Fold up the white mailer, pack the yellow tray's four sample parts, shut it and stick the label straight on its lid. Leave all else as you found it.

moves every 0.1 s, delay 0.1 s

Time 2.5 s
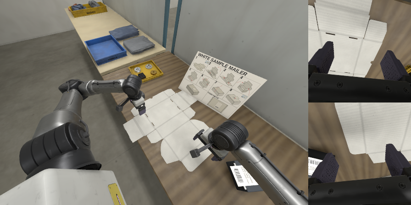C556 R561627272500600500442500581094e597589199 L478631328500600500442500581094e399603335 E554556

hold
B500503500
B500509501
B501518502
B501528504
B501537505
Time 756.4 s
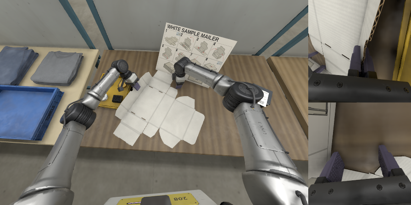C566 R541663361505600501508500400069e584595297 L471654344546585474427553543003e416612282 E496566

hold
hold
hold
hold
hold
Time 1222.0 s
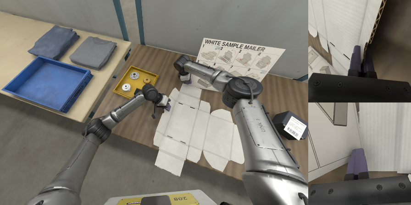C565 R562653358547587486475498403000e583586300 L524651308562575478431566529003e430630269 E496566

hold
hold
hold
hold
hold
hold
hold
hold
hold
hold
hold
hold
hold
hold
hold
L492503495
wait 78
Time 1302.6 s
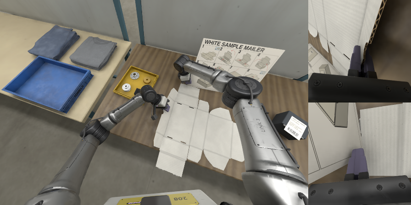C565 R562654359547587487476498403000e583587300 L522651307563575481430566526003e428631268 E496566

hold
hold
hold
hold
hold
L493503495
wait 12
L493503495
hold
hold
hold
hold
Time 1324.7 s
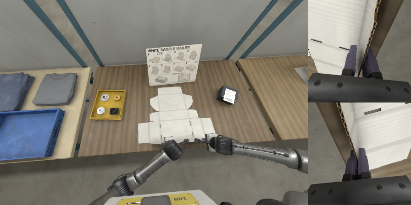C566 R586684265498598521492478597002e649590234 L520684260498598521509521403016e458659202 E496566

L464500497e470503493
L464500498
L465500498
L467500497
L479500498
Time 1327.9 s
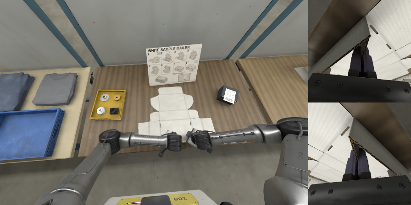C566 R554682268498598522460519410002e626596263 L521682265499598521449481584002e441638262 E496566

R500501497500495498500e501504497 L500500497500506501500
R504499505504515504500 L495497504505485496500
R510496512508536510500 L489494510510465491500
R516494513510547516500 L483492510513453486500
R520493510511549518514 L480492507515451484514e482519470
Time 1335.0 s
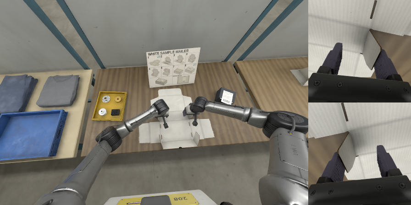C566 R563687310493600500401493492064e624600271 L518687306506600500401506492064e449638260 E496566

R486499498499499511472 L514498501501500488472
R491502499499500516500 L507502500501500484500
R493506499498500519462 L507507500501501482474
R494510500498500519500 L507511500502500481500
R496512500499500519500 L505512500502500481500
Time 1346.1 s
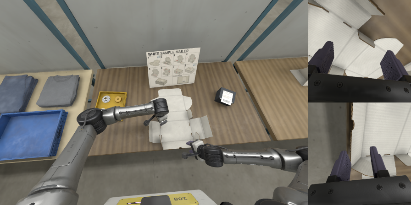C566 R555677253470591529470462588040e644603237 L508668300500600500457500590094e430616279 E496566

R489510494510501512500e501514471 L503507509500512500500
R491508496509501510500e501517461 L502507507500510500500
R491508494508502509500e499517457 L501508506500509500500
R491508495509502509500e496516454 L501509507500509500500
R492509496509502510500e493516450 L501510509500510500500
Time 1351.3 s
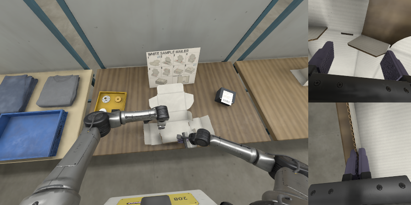C566 R545690261450586494488500599003e636621228 L513683292501600499492501600094e433622275 E496566

L502501472495500500500
L501505475
L501508476
L500510479498500500500
L500511484499500500500
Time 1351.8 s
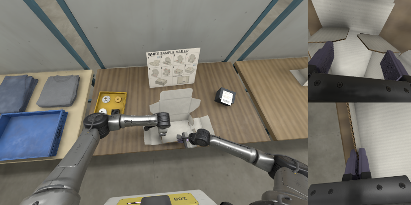C566 R544690262450586494488500599003e635621230 L513682282500600498491502600094e432624274 E496566

L500512490499500500500
R500500504500503500513 L499512496500500500484
hold
R500500502
L498509499497500499500
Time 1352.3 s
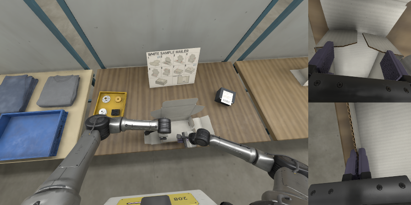C566 R544690263450586494488500599003e635621230 L513683279500600502491498600090e433625273 E496566

hold
hold
R501496500501500499500
R508475504502494496500
R517455508504486492494
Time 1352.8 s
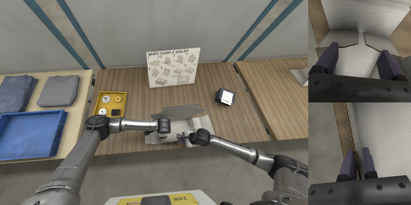C566 R545688263451587495489500599016e636618231 L513684278500600501491499600078e432625273 E496566

R531456514508477487500 L499506501
R540468517510469483491
R544475520510465481500
R545477521511464481500
R549482522511463484492
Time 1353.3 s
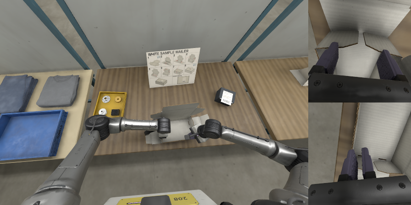C566 R563669272480598493441494580004e643602238 L513684278501600501491500600078e432625273 E496566

R553488522510463488500
R555499521508463496500
R556509519505464504500
R554516517503466507500
R551519515503468507500
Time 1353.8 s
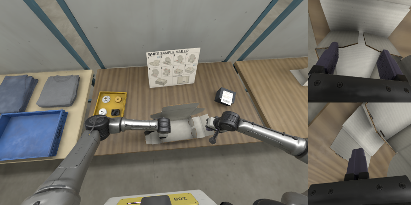C566 R593668284490600500403491524000e651585232 L513684278501600501491500600078e432625273 E496566

R543529512502474507500
R531546508501484507500
R517547504501492505500
R506527500
R501507500
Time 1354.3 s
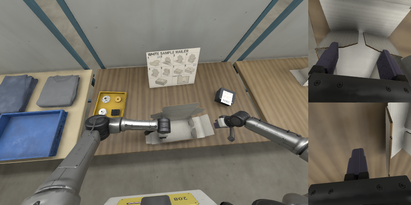C566 R610687288479598498403479491000e649591233 L513684278500600500491500600078e432625273 E496566

hold
hold
hold
R486501505499497504514
R473500509499495509540
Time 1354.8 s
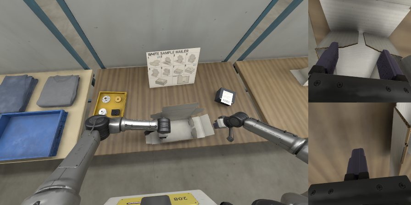C566 R610687289479598498403479490000e649592233 L513684278501600500491500600078e432625273 E496566

R467494506499496514540e496507508
R468487499498498518540
R468484496497500519540
R466485495497500518540
R465488495498500513533
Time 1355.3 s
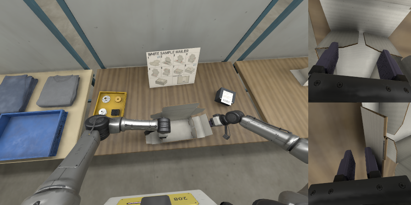C566 R592681290452587493413451488032e647594235 L514683278501600500491500600078e432625273 E496566

R465491495499500507500
R466495495500500503500
R467499495
R468507496
R471514496500500499495
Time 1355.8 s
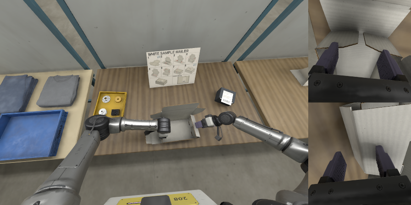C566 R574679287444582492419443488060e645600237 L513684278500600500491500600078e432625273 E496566

R480516496501500492500
R489515497502500485485
R496513499502500481500
R501512500502500479478
R504511501503500479500
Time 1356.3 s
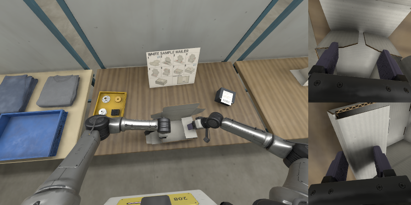C566 R567686286464593495408463487044e639607242 L513683278501600500491500600078e432625273 E496566

R504513501503499479480e489511513
R505519501503499480500
R506524500502500482486
R505526499501500489500
R504526498
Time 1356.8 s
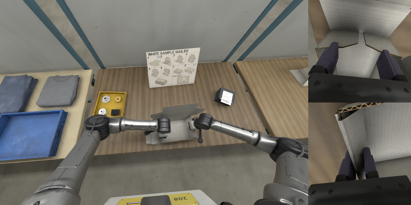C566 R570693287498600501401499486015e633614247 L513683278501600500491500600078e432625273 E496566

R504521498499499499500
R504516498
hold
hold
R503509499
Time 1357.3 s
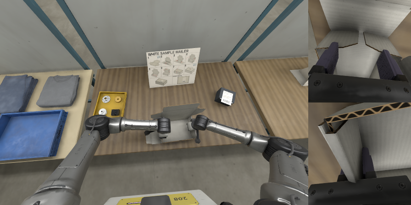C566 R570698287500600500401500486014e632616248 L513684278501600500491500600078e432625273 E496566

R503506499500499500493
R503505499500499500493
R503506499500500500486
hold
R501506498500499500500
hold
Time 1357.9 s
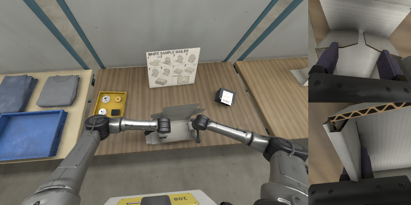C566 R572698285500600500401500487009e633616245 L514684277501600500492500600078e433626272 E496566

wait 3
R501509498
R500511498500499500510
R500512498500499500504
R500513498
R500514498
R500514498
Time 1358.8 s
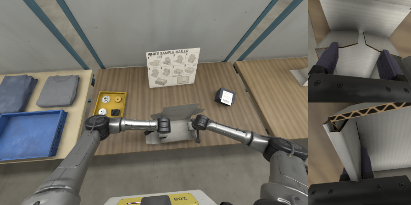C566 R571698287500600500401500486013e632616247 L513684278500600500491500600078e432625273 E496566

R500515498
hold
R500516498
R500515498
R500510498
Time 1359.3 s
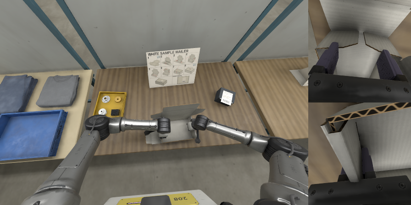C566 R570698287500600500401500486013e632616247 L513684278500600500491500600077e432625273 E496566

R501506498
R501505498
hold
R500506498
hold
L497502500500499500475
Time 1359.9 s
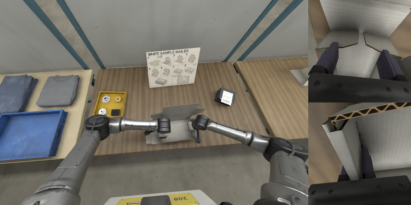C566 R572698285500600500401500487013e633616245 L514684277501600500492500600077e433626272 E496566

L496479500500496500500
L494455499499491500460
L489453499499479500460
L482467497500466500460e483499497
L479481495500460500460e481506491
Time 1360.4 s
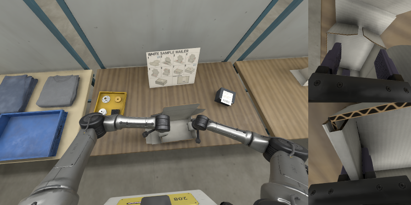C566 R572698285500600501401500487013e633616245 L509667276501600500461500592058e427623273 E496566

L478489496499459500460
L476495495499460499460
L472500495499460497460
L466508494498460495500
L461514494497460493500
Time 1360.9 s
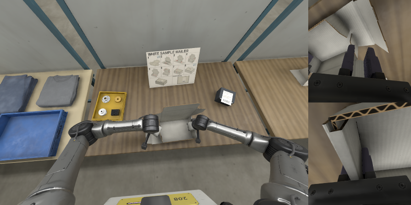C566 R572698285500600500401500487013e633616245 L495664274506600500408505540013e413630261 E496566

L458522494498461491500
L458530494498464491500
L466545494499476492500e465505455
L477553496500488494500
L488536498500495497500
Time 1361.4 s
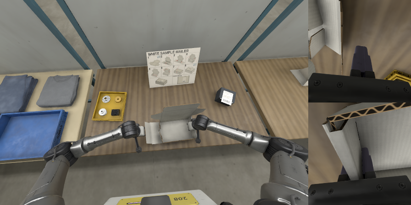C566 R571698285500600500401500487013e633616245 L477684271520598503403520488000e393635237 E496566

L496513499
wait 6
L499500499
hold
hold
hold
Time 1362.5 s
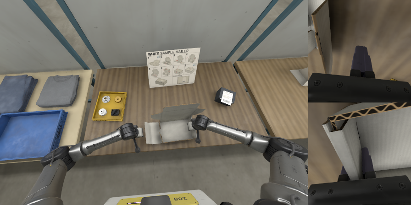C566 R572698285500600500401500486013e633616245 L476687271521598503403521486000e392635235 E496566

L514500501501500494521
L528498503502500489540
L533492504502500484540
L531486504502500481540
L531485504503500482540
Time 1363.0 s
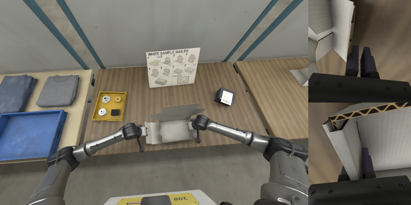C566 R571698285500600500401500486013e633616245 L488684273542591506410542487017e396639234 E496566

L533486503502500484540
L533489504501500489533
L532491504501500494500e521508510
L532496504e525508512
L532501504
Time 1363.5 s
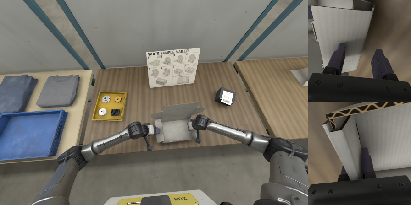C566 R571698285500600500401500486013e633616245 L506678276557582508419557489059e406643237 E496566

L530508503
L526514502500500502495
L517516501499500509500
L508515500498500516485
L501513500497500519500
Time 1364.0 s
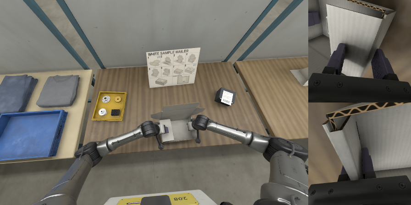C566 R571698285500600500401500486013e633616245 L518684277546589507412546488047e421647242 E496566

L499512500497500520488
L497513499498500520500
L497515499498500519490
L495521499498499519485e523496512
L495525499498499518490
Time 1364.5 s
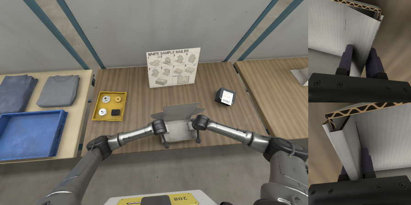C566 R572698285500600500401500486013e633616245 L515691277510599502401510487023e433645250 E496566

L495525498499500511490
L494527497
L495525496500499500500
L496521497
hold
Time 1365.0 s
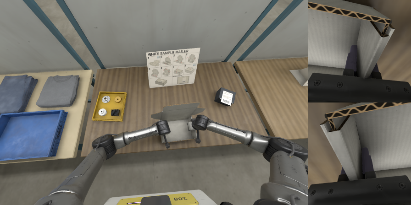C566 R571698287500600501401500486013e632615247 L513698278500600500401500486014e436645251 E496566

hold
L496510498
L496507498500500500493
L496506498500500500493
L496506498500499500493
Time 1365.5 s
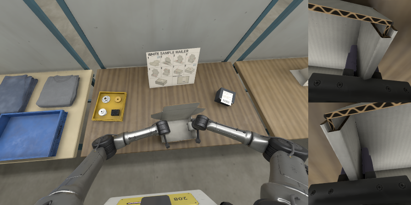C566 R571698287500600501401500486013e632616247 L514698278501600500401501487014e436645251 E496566

hold
L497506498500499501494
L498506498500500501495
L498506498500500500495
hold
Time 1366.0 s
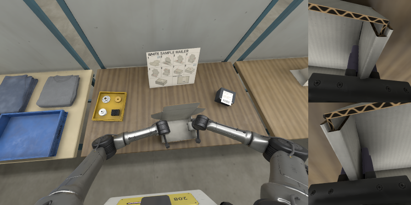C566 R571698287500600501401500486013e632615247 L513698278500600500401500486009e436645251 E496566

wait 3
L499509498
L499512498500499500510
L499513498500499500504
hold
L499514498
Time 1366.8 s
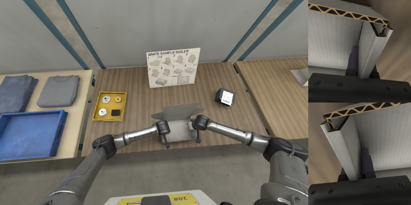C566 R571698287500600501401500486013e632616247 L513698278500600500401500486011e436645251 E496566

L499514498
L498515498
L498516498
hold
L498515498
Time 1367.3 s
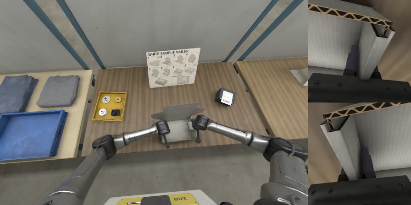C566 R571698287500600501401500486013e632615247 L514699278502600500401502486013e436645251 E496566

L498510498
L498506498
L498505498
hold
hold
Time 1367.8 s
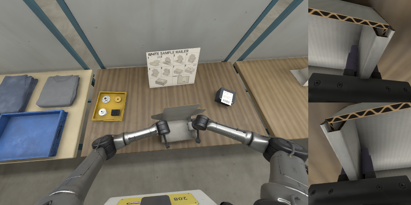C566 R571698287500600501401500486013e632615247 L513698278501600500401501486013e436645251 E496566

hold
R500505497
Re500503501 L498505498e499503502
Re502505501 Le498506503
Re503508500 Le498510503
Re503510500 L499504498e499513502
Re504511500 Le499515503
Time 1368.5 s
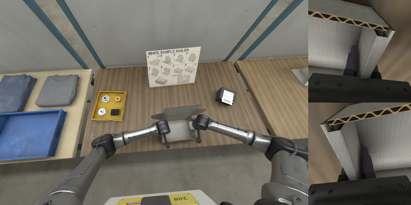C566 R572696286500600501401500486013e634616246 L514696277501600500401501486013e436647252 E496566

Re504512500 Le498516504
Re504513500 Le499517504
Re504513500 L498505498e499517504
Re504513500 Le499516504
Re503512500 Le500514503
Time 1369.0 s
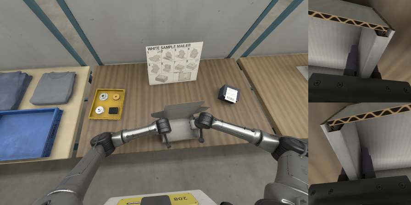C566 R574687286500600501401500486013e640613246 L517688277501600500401501486013e438647254 E496566

R500506497e502510500 Le500512502
Re501508500 L499506498e500509501
Le500506501
hold
hold
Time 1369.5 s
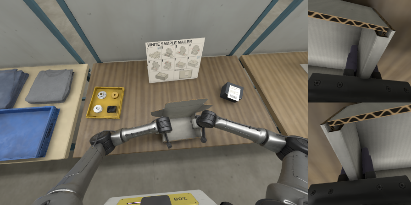C566 R569680285500600501401500486013e636608245 L511680276501600500401501486013e432643255 E496566

hold
R500506497499500500523 L498506498500500501519
hold
hold
hold
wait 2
